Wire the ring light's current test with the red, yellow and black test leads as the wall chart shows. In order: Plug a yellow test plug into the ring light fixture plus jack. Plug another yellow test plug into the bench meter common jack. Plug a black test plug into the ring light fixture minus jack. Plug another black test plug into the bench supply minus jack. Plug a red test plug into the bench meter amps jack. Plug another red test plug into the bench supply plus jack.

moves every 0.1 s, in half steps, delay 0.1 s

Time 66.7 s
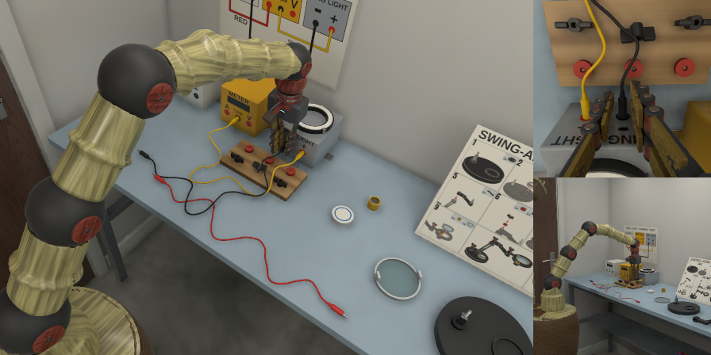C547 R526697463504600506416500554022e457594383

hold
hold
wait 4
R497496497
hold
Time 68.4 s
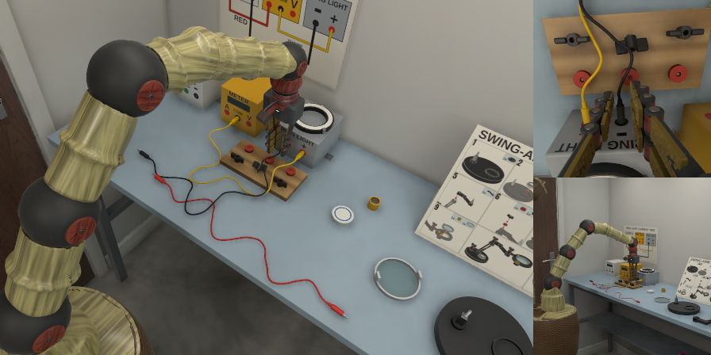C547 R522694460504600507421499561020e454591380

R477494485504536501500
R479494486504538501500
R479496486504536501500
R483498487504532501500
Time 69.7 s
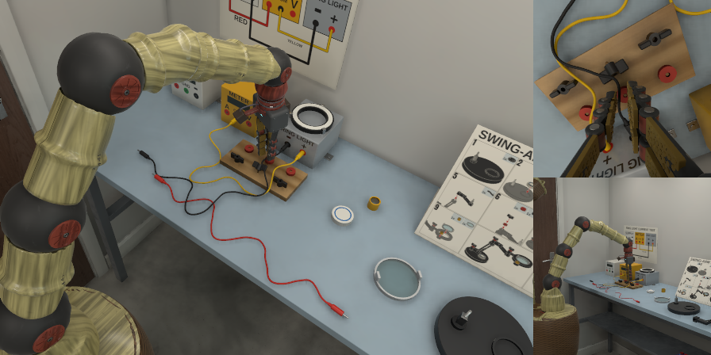C547 R516696455506599509450495586014e448586374

R497518495
R497516495
R493508494
R491502493
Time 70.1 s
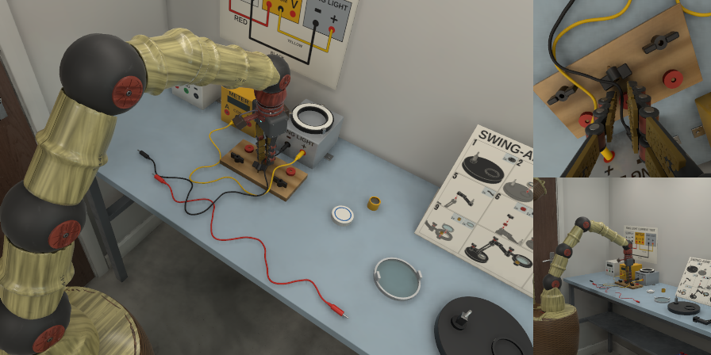C547 R516700454506599509450495586014e449587375

R491496493
R492494492
R494492490
R496492491
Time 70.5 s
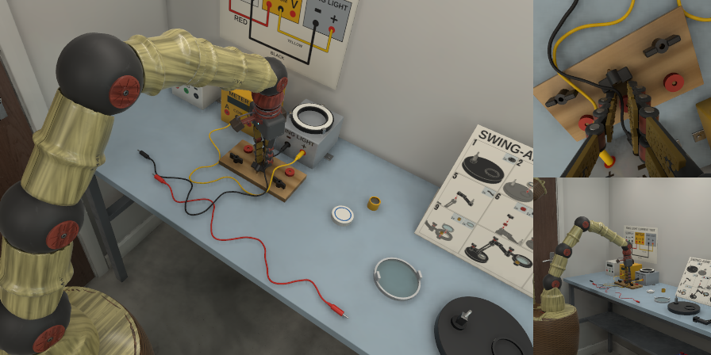C547 R514699453506599509449495586014e448586374

R496492491
R496494491
R497496489
R497496489
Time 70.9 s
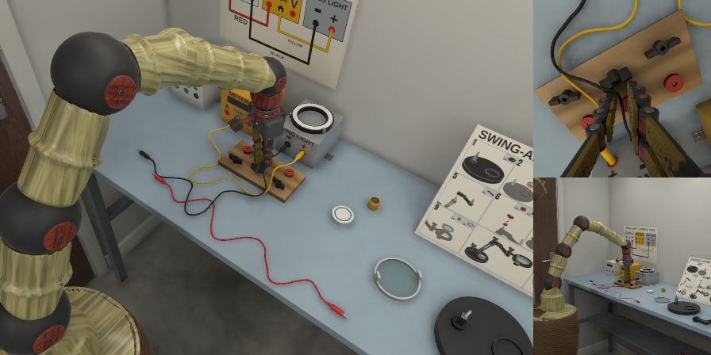C547 R514699451506599509449495586014e447585372

R494496490
R494496492
hold
hold
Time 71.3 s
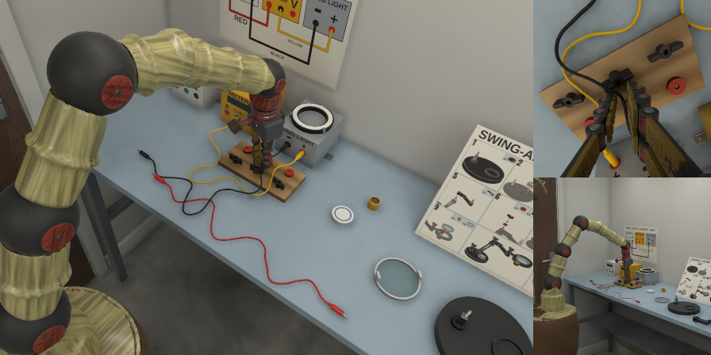C547 R513698450506599509449495586014e446584372

hold
hold
hold
R501492496
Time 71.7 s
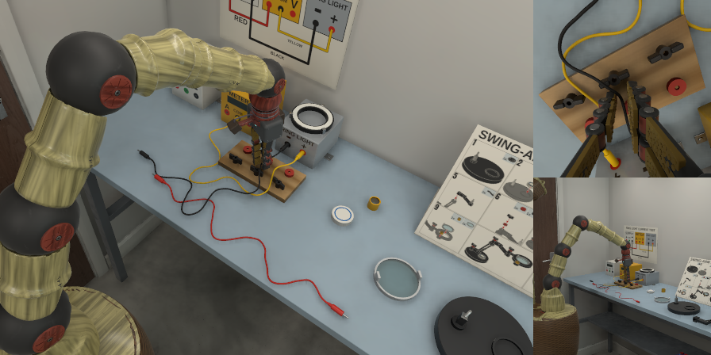C547 R513698450506599509449495586014e446584372

R503486497
R507474496
R509462496
R505452495505494497500
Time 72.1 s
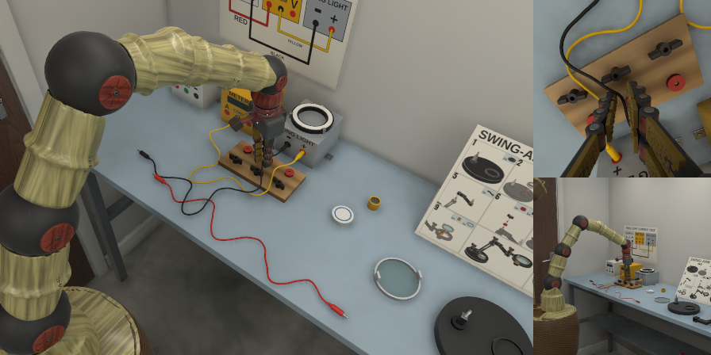C547 R515693450506599509449495586014e446584370

R495448495510486493518
R473450494514478487500
R453460497517472484500
R442470500518468482500
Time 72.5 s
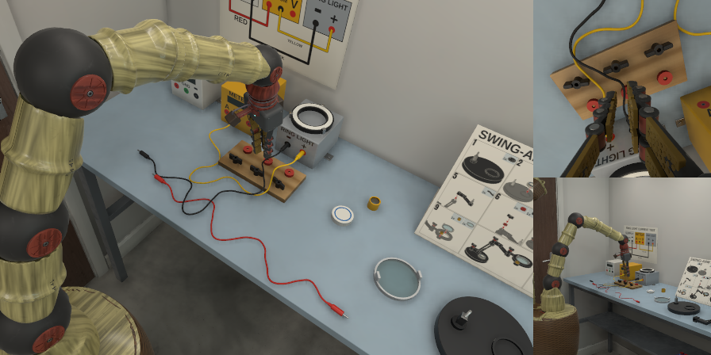C547 R509684449513597522435492575018e438578361

R440478500516468482500
R440482500514468481500
R438486499514468481500
R436488499512468479500
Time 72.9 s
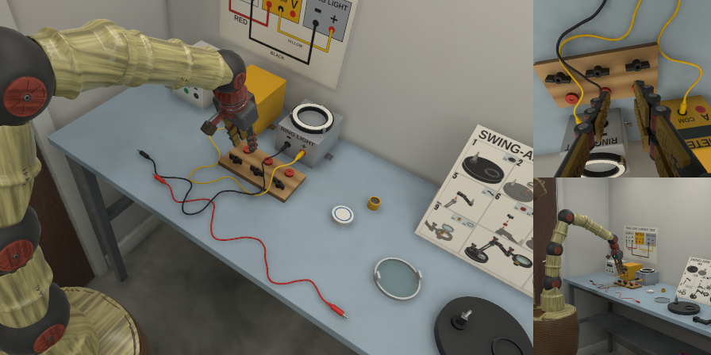C547 R496681450521591535418496557032e426573350

R437490497510468478500
R438492497508466479500
R438496499508466479500
R438496499506468479500
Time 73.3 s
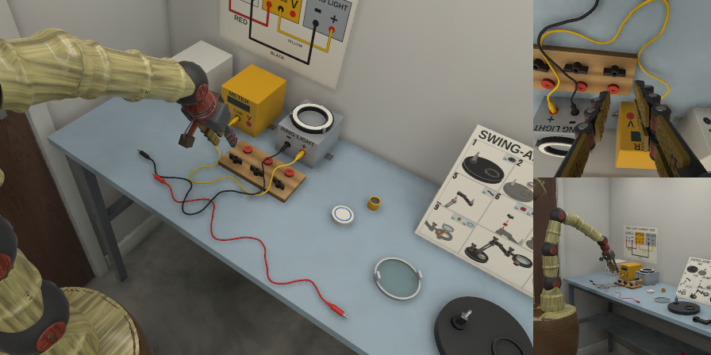C547 R484680450525586545408507539032e417571340

R437498497504468478500e478492467
R437498497502466480500e481494470
R437500497500466479500e485496473
R437504497498466479500e489500474
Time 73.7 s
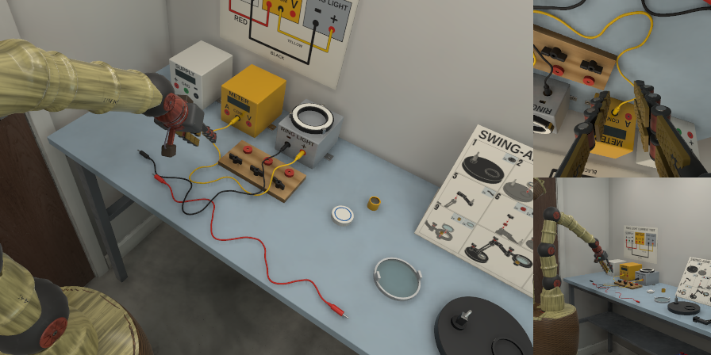C547 R471681450527581552404522516032e413570333

R437504495497466481500e490500476
R437506495495464482500e493500481
R437506495493464481500e496500484
R437510495490464483500e499500489
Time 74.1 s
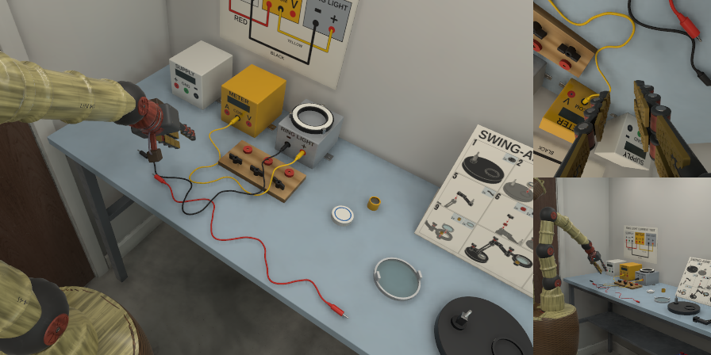C547 R456683449525579556408538488032e410570328

R437510495490464485500e500502492
R437514495490464485500e501500496
R438516493489464487500e504500501
R440520493487464488500
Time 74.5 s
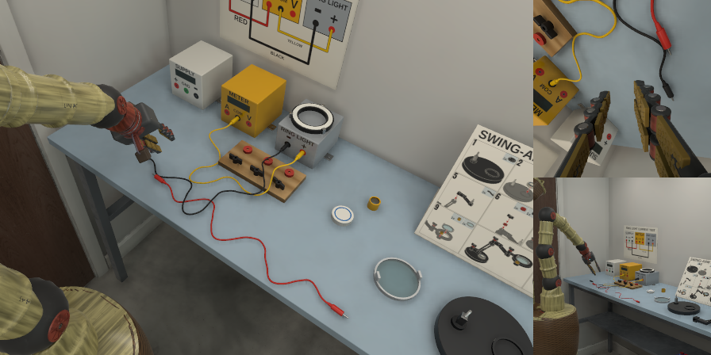C547 R444685449521581555418545465032e410571326

R443524494486464490500
R451528499488464492500
R460530501487466494500
R474524503488472497500
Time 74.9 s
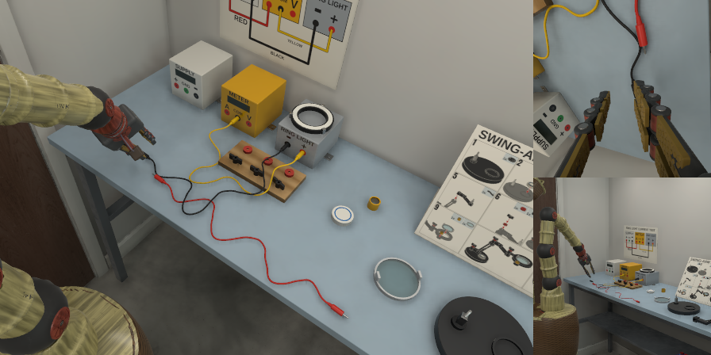C547 R434692449513585551433546441032e411570330

R486518504492482500500
R496508501496490501500
R501500498
hold
